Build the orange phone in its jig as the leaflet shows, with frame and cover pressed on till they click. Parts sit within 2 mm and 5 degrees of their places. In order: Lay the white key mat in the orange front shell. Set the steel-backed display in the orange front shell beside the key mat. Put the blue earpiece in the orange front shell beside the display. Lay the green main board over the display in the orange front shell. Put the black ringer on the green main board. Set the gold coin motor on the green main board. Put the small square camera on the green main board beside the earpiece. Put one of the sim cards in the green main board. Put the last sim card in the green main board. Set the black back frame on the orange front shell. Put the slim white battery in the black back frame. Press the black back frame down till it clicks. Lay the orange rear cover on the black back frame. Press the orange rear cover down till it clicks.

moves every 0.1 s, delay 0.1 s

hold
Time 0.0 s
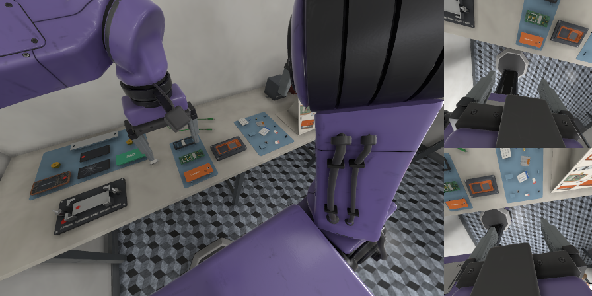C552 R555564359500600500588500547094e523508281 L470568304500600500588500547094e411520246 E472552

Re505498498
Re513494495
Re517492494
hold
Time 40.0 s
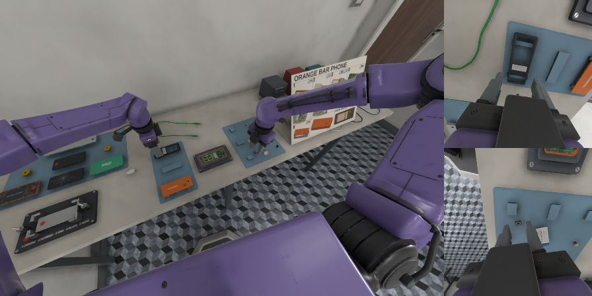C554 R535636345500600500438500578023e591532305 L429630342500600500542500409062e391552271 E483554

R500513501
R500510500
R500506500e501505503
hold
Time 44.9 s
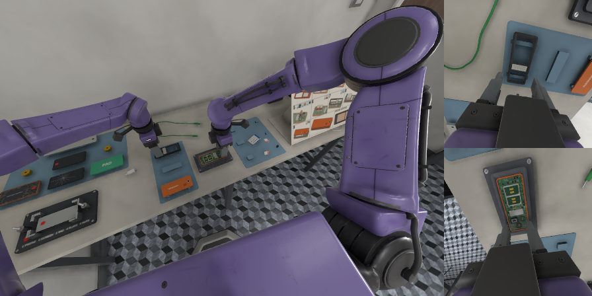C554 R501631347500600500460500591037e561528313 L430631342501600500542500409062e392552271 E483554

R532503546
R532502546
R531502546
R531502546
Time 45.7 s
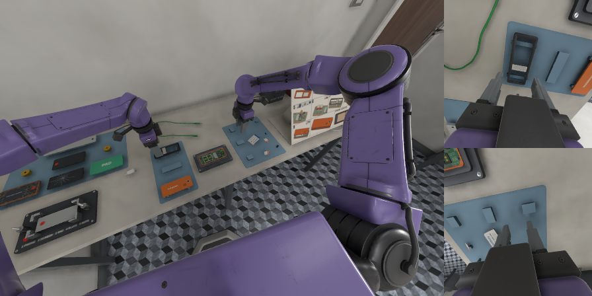C554 R524633379500600500460500591034e570542320 L429630342500600500542500409062e391552271 E483554

R514501521
hold
R500500502
hold
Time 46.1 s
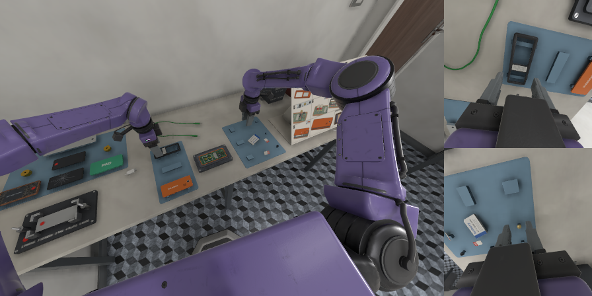C554 R529634386500600500460500591034e570544321 L429630342500600500542500409062e391552271 E483554

hold
hold
hold
R500505500500500500484
R500510500
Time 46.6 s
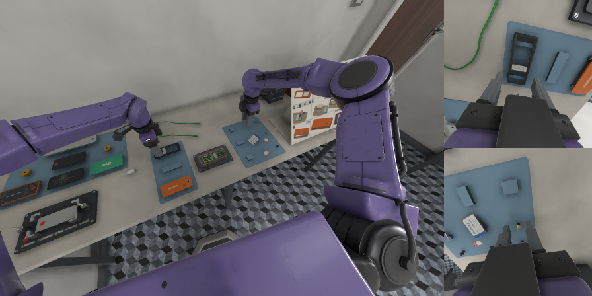C554 R529634387500600500460500591026e570545321 L429630342500600500542500409062e391552271 E483554

R501512500
R501509500
R500505500
hold
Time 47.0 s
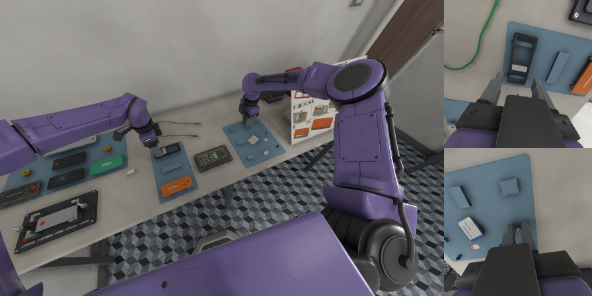C554 R529638387500600500460500591018e569546322 L429630342500600500541500409062e391552271 E483554

hold
R500500500500500500491
hold
hold
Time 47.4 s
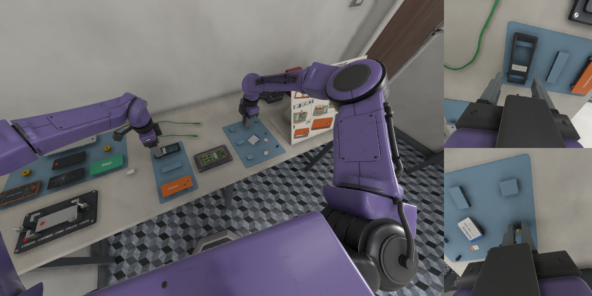C554 R529638387500600500460500591009e569546322 L429630342500600500542500409062e392552271 E483554

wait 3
R497487495500504500500
R491475488499512500500e502483492
R478476474500526500500e495474489
R467488461500540500500
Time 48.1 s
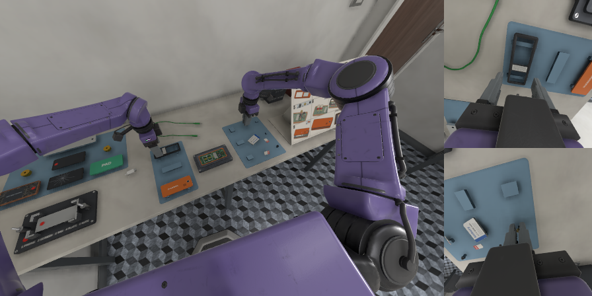C554 R525631382500600500474500597009e569541320 L429630342500600500542500409062e391552271 E483554

R461497453500548500500
R460500452499551500500
R459500451499551500500
R460500451499551500500
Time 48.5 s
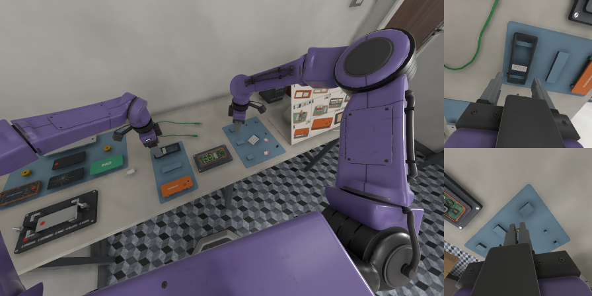C554 R512631367500600500529500596009e557528313 L430630342500600500542500409062e392552271 E483554

R460500451500551500500
R461501453500550500500
R468505462499541500500e464488479
R477509472499529501500
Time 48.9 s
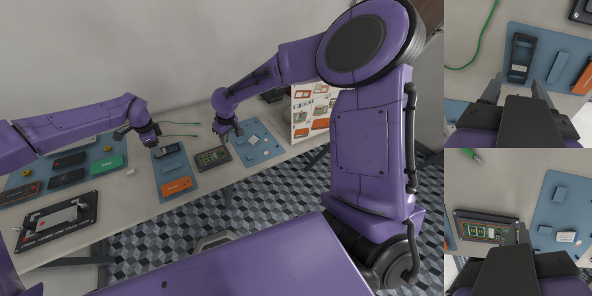C554 R498631349501600501581499558009e540520303 L430630342500600500542500409062e392552271 E483554

R488509485499516501500
hold
R499501499
hold
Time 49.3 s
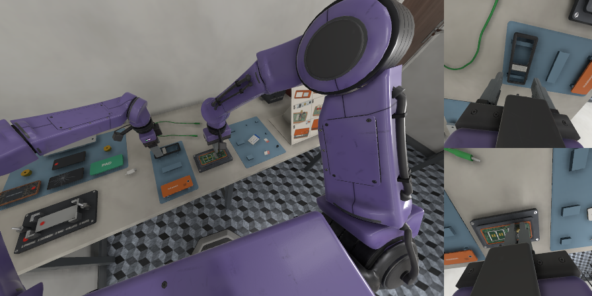C554 R493633344500600500591500541009e536520302 L429630342500600500542500409062e391552271 E483554

hold
hold
R500502500
R500505500
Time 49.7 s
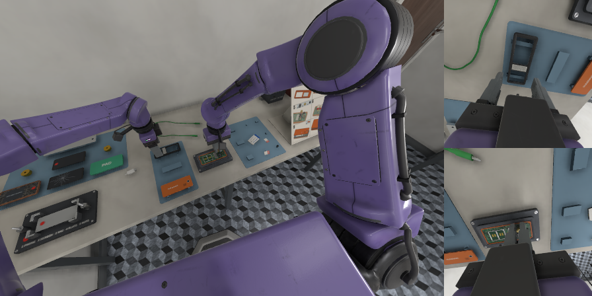C554 R493634344500600500591500541009e537520302 L429630342500600500542500409062e391552271 E483554

R500506500
R500505500
hold
hold
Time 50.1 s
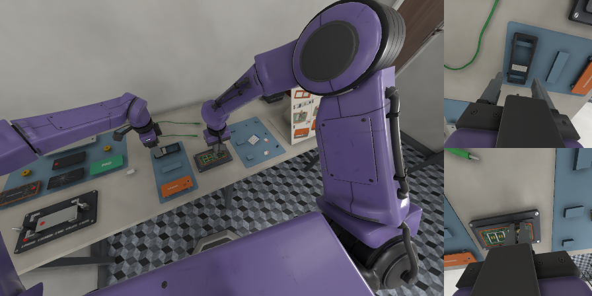C554 R493635344500600500591500541009e536521303 L430630342500600500542500409062e392552271 E483554

hold
R500500500500500500504
hold
R500499500
R500495500
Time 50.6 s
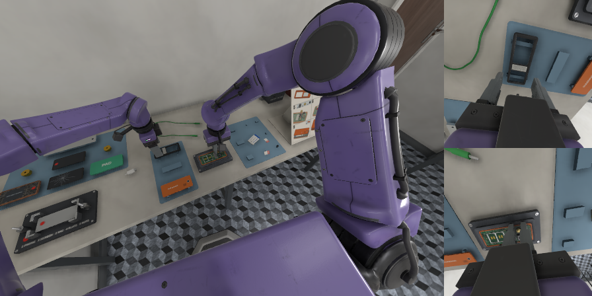C554 R493635344500600500591500541013e536521303 L429630342500600500542500409062e392552271 E483554

R500491500500500500523
R500488500
R500489499
R500493499
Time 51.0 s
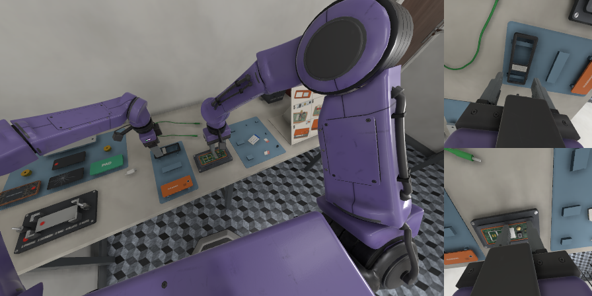C554 R493632344500600500591500541036e537519301 L429630342500600500542500409062e391552271 E483554

R500497500
hold
hold
R517500502500511500500
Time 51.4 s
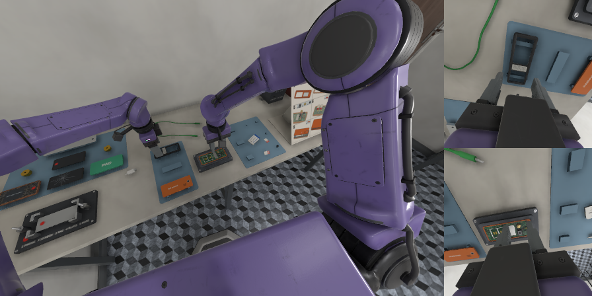C554 R493631344500600500591500541036e537519301 L430630342500600500542500409062e392552271 E483554

R535501504500523500500
R549501506500532500500
R554501507500534500500
R557502507500536500500
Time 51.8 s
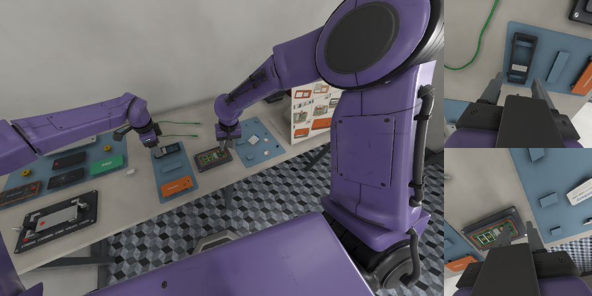C554 R511631346500600500600500501036e542515298 L429630342500600500542500409062e391552271 E483554

R557502506500536500500
R557502506500536499500
R556502506500536499500
R556501507500536499500
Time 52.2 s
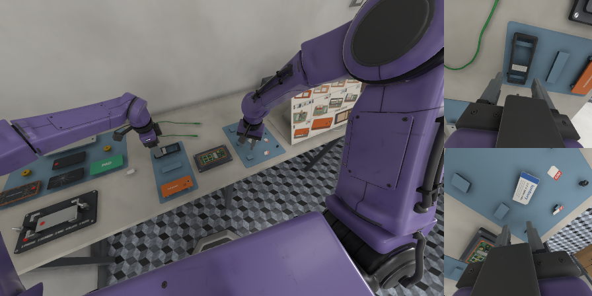C554 R530632348500600500592500460036e548513297 L429630342501600500542500409062e391552271 E483554

R556502507500536500500
R557502508500536500500e517500503
R556502507500536499500e516501504
R552501506500533499500
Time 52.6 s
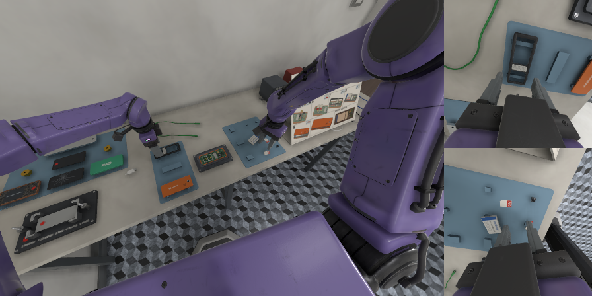C554 R552633351499600500563500422036e555513298 L429630342501600500542500409062e391552271 E483554

R544501505500528499500
R527501503500518499500
R511500501
hold
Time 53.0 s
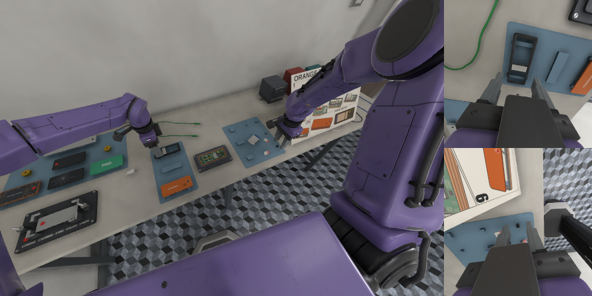C554 R563633352500600500540500408036e557514299 L429631342500600500542500409062e391552271 E483554

hold
R500500500
R500501500500499500479
R500506501500498500500
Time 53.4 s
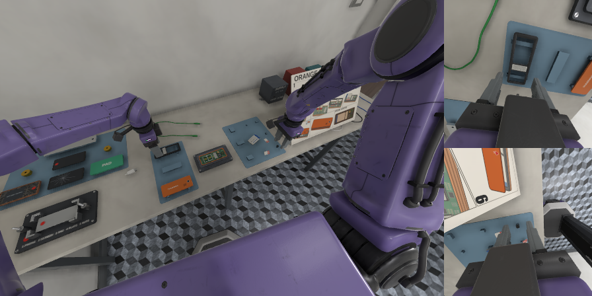C554 R564633353500600500541500409032e557514299 L429631342500600500542500409062e391552271 E483554

R500510501500497500500
R500511501
R500509501
hold
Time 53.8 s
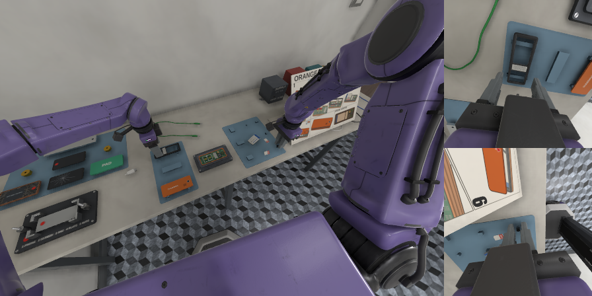C554 R564637353500600500543500410015e557516301 L429631342500600500541500409062e391552271 E483554

hold
hold
R499500500500500500492
hold
R500500500
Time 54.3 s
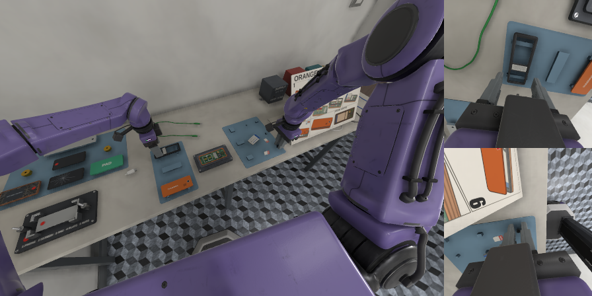C554 R563638353500600500543500410008e557516302 L429631342500600500542500409062e391552271 E483554

hold
hold
hold
R495487499
R486477497
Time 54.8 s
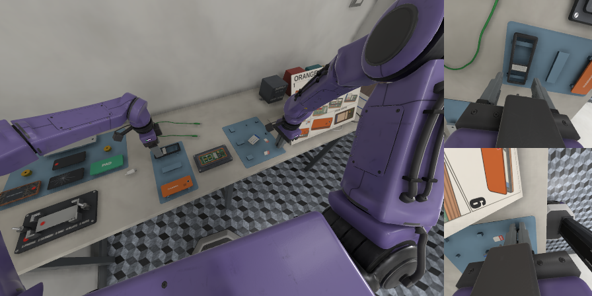C554 R563636353500600500543500410008e557516301 L429631342500600500542500409062e391552271 E483554

R469478495
R453489492500501500500
R443497490
R440500491
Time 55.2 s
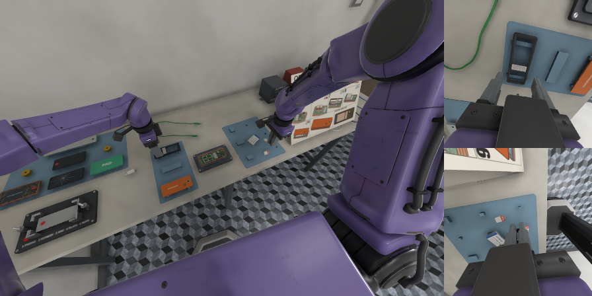C554 R548631350500600500542500409008e548512295 L429631342500600500542500409062e392552271 E483554

R440500490
R441500489
R441500489500501501500
R441500490
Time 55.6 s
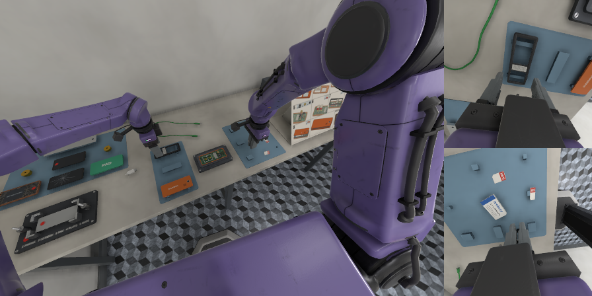C554 R525631346501600500542500409008e535513292 L429631342500600500542500409062e392552271 E483554

R440500491e477506494
R443501491e485506499
R453505493e493507505
R467509495e496507509
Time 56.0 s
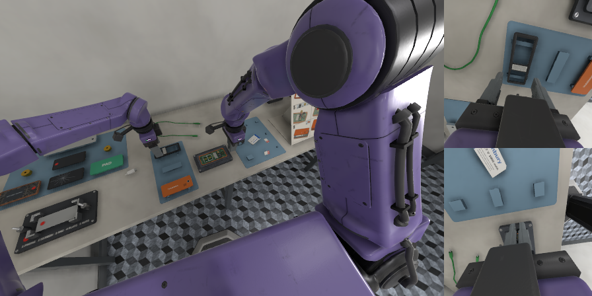C554 R503632343500600500541500409008e528515290 L430630342500600500542500409062e392552271 E483554

R483508497e499505508
Re500502504
R499501500
hold
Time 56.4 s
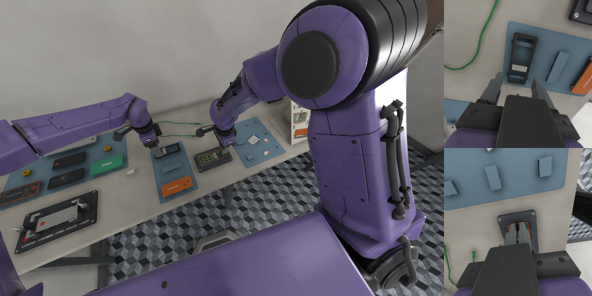C554 R500634342500600500541500409008e527517292 L429631342500600500541500409062e392552271 E483554

hold
R500502501
R500504501
R500505500
R500504500
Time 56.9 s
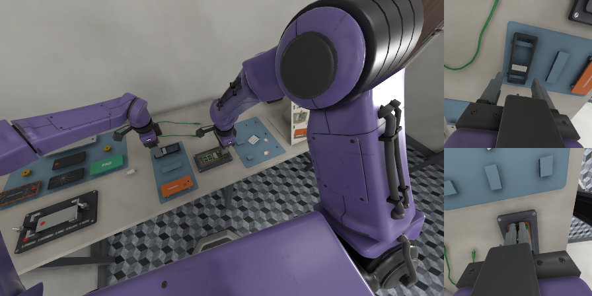C554 R500635342500600500541500409008e527517293 L429631342500600500542500409062e392552271 E483554

hold
R500501500
hold
hold
hold
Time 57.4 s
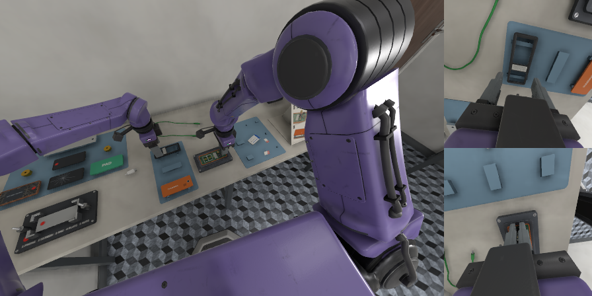C554 R500636342500600500541500409008e526518293 L429631342500600500542500409062e391552271 E483554

R500500500500501500505
hold
hold
hold
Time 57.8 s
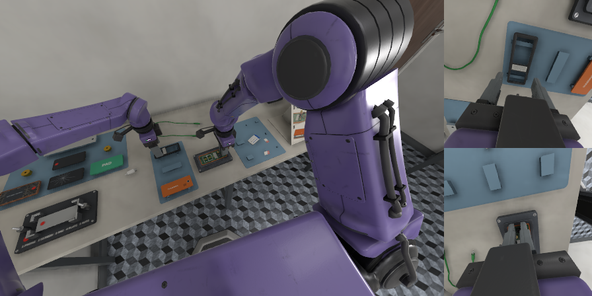C554 R500636342500600500540500409013e526518293 L430631342500600500542500409062e392552271 E483554

R500497500
R500493500
R500490500500500500523
R500489499
R500491499
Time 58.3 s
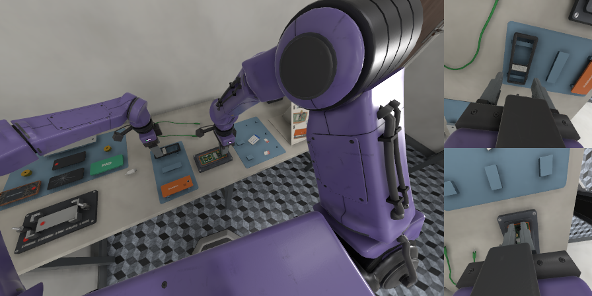C554 R500632342500600500540500409036e527516292 L429631342500600500542500409062e392552271 E483554

R500494500
hold
hold
hold
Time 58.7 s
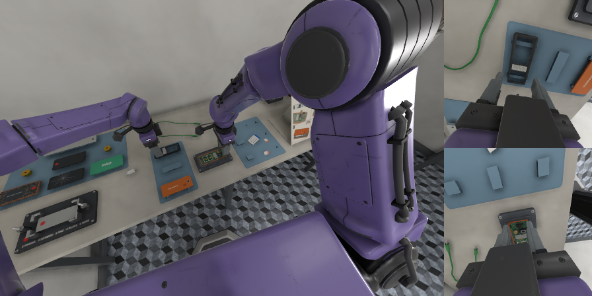C554 R500631342500600500540500409036e528516291 L430631342500600500542500409062e392552271 E483554

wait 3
R500498500 L500498500
R500493500e501493500 L500493500e502491501
R500486500e501485501 L500485500e502483501
R501478499e501477500 L500477500e502477501
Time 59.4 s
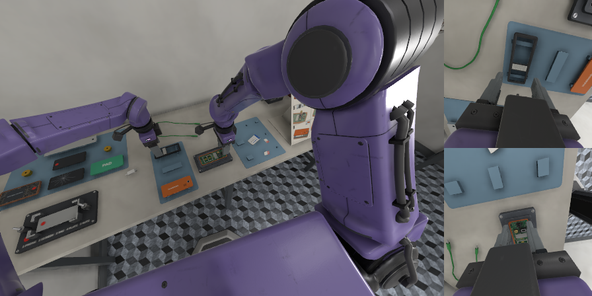C554 R500631342500600500540500409036e528515291 L430630342500600500541500409062e392551271 E483554

R501472499e502474498 L500471500e501474500
R500471500e502474497 L500471500e501474500
R500474500e501476498 L500474500e500476500
R500477500e500477499 L500477500e500478500
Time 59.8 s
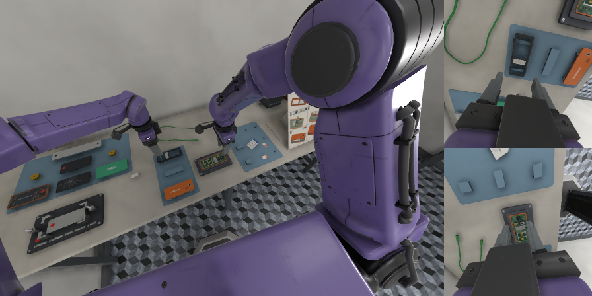C554 R500629342500600500540500409036e528515290 L429628342500600500541500409062e392550271 E483554

R500478500e500477500 L500478500e500478500
R500478500e500477500 L500478500e500478501
R500477500e500477500 L500477500e500477501
R500478500e500477500 L500477500e500478501
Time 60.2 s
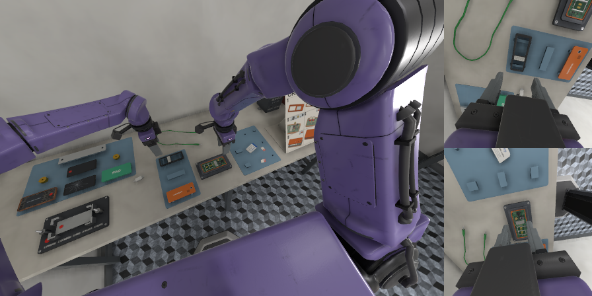C554 R500629342500600500540500409036e528516290 L429629342500600500542500409062e392552271 E483554

R500477500e500477500 L500477500e500477501
R500479500e499478501 L500480500e500478501
R500484500e498480503 L500484500e500480502
R500492500e498488503
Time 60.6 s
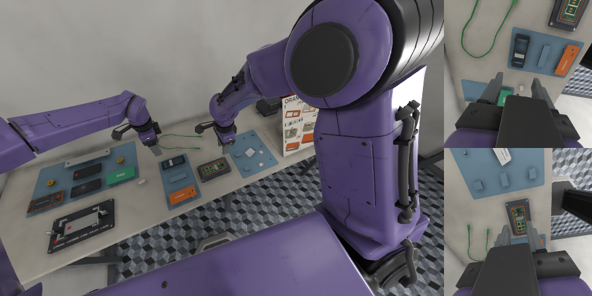C554 R500631342500600500540500409036e528516291 L429630342500600500542500409062e392552271 E483554

Re499495501
R500500500
hold
hold
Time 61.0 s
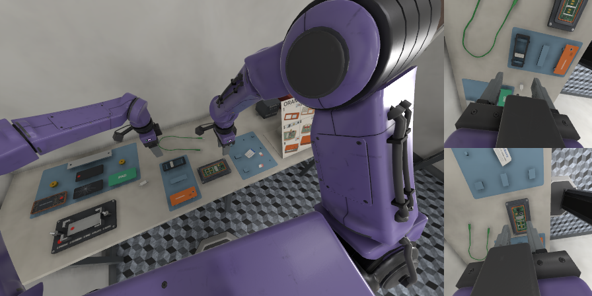C554 R500631342500600500540500409036e528516291 L429631342500600500542500409062e392551271 E483554

hold
R514508499506488501500
R529518499512476502500
R542525498516466501500
